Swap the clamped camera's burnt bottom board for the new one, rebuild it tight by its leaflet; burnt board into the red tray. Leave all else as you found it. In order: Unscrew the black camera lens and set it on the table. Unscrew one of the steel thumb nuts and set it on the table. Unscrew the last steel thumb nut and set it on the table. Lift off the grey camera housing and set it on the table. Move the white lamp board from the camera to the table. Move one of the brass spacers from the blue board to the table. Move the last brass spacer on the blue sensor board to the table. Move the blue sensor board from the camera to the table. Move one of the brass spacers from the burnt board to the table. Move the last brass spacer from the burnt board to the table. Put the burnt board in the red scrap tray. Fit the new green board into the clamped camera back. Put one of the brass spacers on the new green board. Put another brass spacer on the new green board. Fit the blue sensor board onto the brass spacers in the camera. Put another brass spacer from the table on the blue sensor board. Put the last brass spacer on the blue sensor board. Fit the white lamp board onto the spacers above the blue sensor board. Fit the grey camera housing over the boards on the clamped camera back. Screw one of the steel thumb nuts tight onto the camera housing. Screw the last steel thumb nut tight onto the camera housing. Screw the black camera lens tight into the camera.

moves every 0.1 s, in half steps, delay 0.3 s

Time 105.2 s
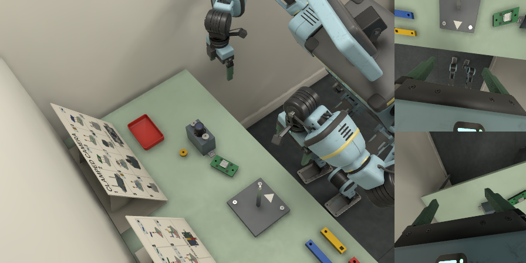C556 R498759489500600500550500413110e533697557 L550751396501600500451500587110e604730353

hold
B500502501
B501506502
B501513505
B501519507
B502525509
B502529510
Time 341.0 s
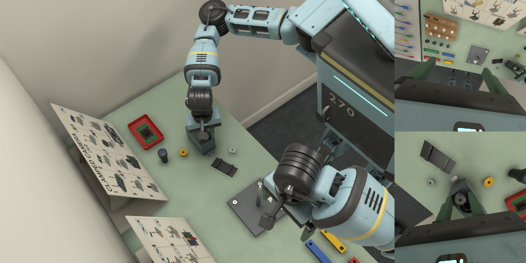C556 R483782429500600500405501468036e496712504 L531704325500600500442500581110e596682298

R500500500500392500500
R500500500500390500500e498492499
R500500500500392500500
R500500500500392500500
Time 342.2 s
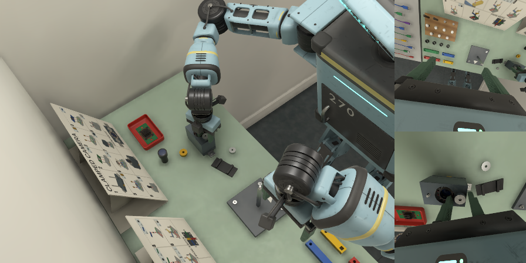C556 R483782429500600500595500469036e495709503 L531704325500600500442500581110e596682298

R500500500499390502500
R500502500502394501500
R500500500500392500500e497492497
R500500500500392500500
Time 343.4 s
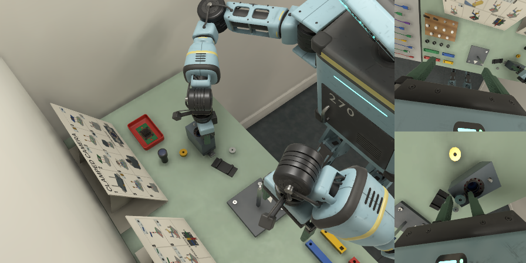C556 R483782429501600500454500589036e495707503 L531704325500600500442500581110e596682298

R500498500500452500475
R500500500500478500500
hold
R500500500500500500500
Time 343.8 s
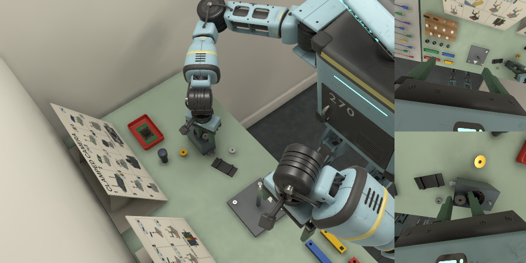C556 R483782429500600500409500541036e495707503 L531704325500600500442500581110e596682298

hold
hold
hold
hold
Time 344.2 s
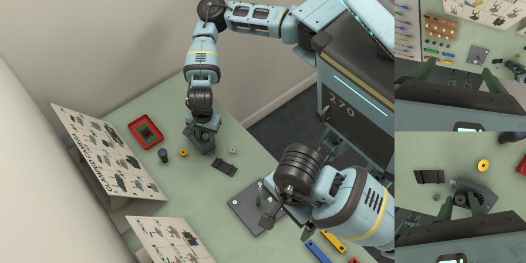C556 R483782429500600500407500536025e495707503 L531704325500600500442500581110e596682298

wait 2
R500500500500524500500e498494499
R500500500500554500500
R500500500500580500500
R500500500500598500500
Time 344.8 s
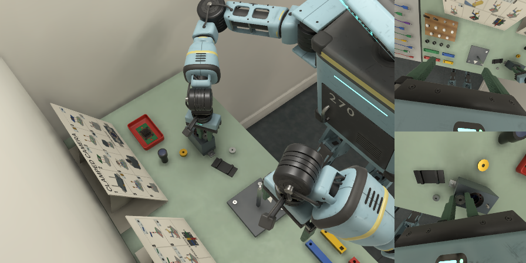C556 R483782429500600500408500538022e495706502 L531704325500600500442500581110e596682298

R500500500500604500500
R500500500498608499500e502500501
R500500500498608499500
R500500500500608500500
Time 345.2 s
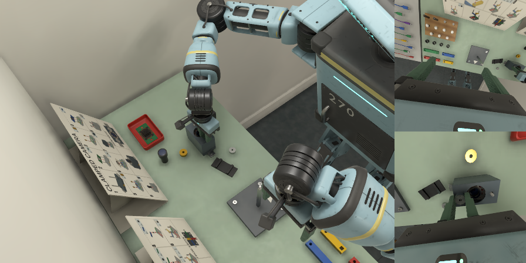C556 R483782429500600500449500586022e495708503 L531704325500600500442500581110e596682298

R500500500500608500500
R500500500498608499500e500500500
R500500500498606499500
R501500498500608500500
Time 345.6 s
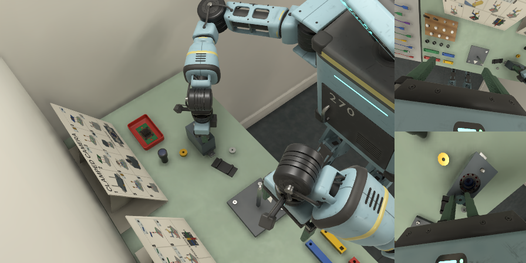C556 R483782429500600500539499592022e495708503 L531704325500600500442500581110e596682298

R501500498500608500500
R501500498498608499500
R500500500500606500500e501500503
R500500500500608500500
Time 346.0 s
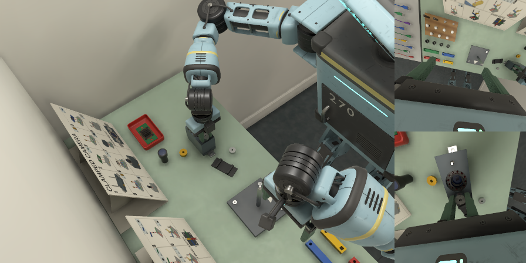C556 R483782429500600500590499544022e495709503 L531704325500600500442500581110e596682298

R500500500500608500500
R500500500500610500500
R500500500500612500500e500500500
R500500500500612500500
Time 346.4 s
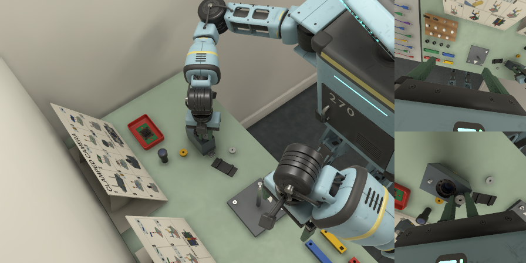C556 R483782429500600500594500465022e495710503 L531704325500600500442500581110e596682298

R500500500498610499500
R500500500498610499500
R500502500500610500500e500500500
R500502500500610500500
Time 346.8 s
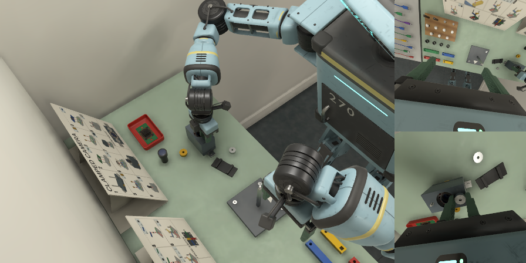C556 R483782429500600500538500407023e496711503 L531704325500600500442500581110e596682298

R500500500500610500500
R500500500500610500500
R500500500500612500500e500500500
R500500500500606500500
